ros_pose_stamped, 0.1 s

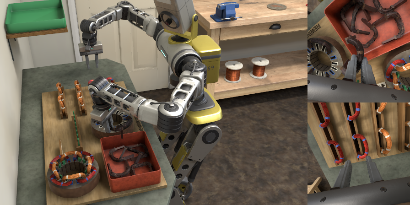R 405 -284 172, 0 0 -100, 100 2 0, 32. L 400 235 157, -12 -13 -98, 69 71 -17, 11. Base. Camera 509 1409 1028, -20 -81 -54, -97 25 -1
right_pose: {position: {x: 0.4046, y: -0.2838, z: 0.1723}, orientation: {x: 0.699, y: 0.715, z: -0.001, w: 0.000}}
right_gripper: {position: 0.0323}
left_pose: {position: {x: 0.4001, y: 0.2351, z: 0.1566}, orientation: {x: -0.374, y: -0.924, z: 0.081, w: 0.030}}
left_gripper: {position: 0.0107}
base: {forward: 0.0000, left: 0.0000, turn_left: 0.000}

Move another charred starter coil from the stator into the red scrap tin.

right_pose: {position: {x: 0.4044, y: -0.2837, z: 0.1722}, orientation: {x: 0.699, y: 0.715, z: -0.001, w: 0.001}}
left_pose: {position: {x: 0.3865, y: 0.2924, z: 0.1566}, orientation: {x: -0.373, y: -0.924, z: 0.080, w: 0.032}}
left_gripper: {position: 0.0000}
base: {forward: -0.0002, left: 0.0000, turn_left: 0.000}
